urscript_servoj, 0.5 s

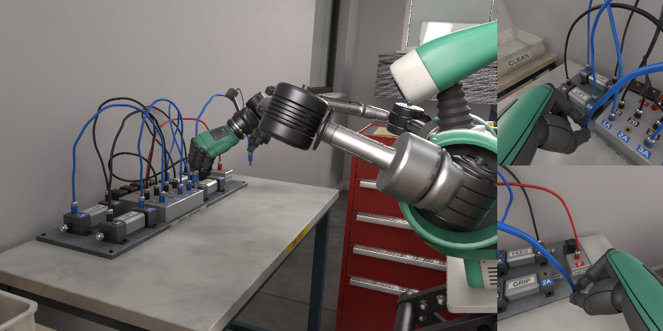R joints 125 65 -100 91 73 -59 81, 684 -331 160, 29 40 -87, 79 -62 -2, 0, tips 16 40 125, 16 55 127, 7 45 63, -10 43 56, -22 42 51. L joints 128 15 -104 82 63 -89 138, 681 34 165, 46 -20 -86, -47 -88 -5, 0, tips 15 -38 125, 16 -56 127, 7 -44 68, -10 -41 61, -21 -40 55. Torso joints 133. Base. Camera 132 986 413, 38 -90 -21, -92 -40 5
servoj([2.1740, 1.1334, -1.7368, 1.5963, 1.2783, -1.0227, 1.4064]) # right
rq_move(255) # right
set_thumb([0.016, 0.040, 0.125]) # right
set_index([0.016, 0.055, 0.127]) # right
set_middle([0.007, 0.045, 0.063]) # right
set_ring([-0.010, 0.043, 0.056]) # right
set_little([-0.022, 0.042, 0.051]) # right
servoj([2.2333, 0.2632, -1.8207, 1.4376, 1.1081, -1.5528, 2.4015]) # left
rq_move(255) # left
set_thumb([0.015, -0.038, 0.125]) # left
set_index([0.016, -0.056, 0.127]) # left
set_middle([0.007, -0.044, 0.068]) # left
set_ring([-0.010, -0.041, 0.061]) # left
set_little([-0.021, -0.040, 0.055]) # left
set_torso([0.133])
set_base([0.000, 0.000, 0.0000])

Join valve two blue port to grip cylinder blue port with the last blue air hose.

servoj([2.0264, 0.8293, -1.6415, 1.0996, 1.5666, -0.8842, 1.0582]) # right
set_thumb([0.019, 0.074, 0.108]) # right
set_index([0.023, 0.020, 0.108]) # right
set_little([-0.021, 0.041, 0.051]) # right
servoj([2.0887, -0.0350, -1.7910, 0.8908, 1.0501, -1.4695, 2.3864]) # left
rq_move(254) # left
set_thumb([0.016, -0.046, 0.122]) # left
set_index([0.018, -0.044, 0.123]) # left
set_middle([0.007, -0.044, 0.069]) # left
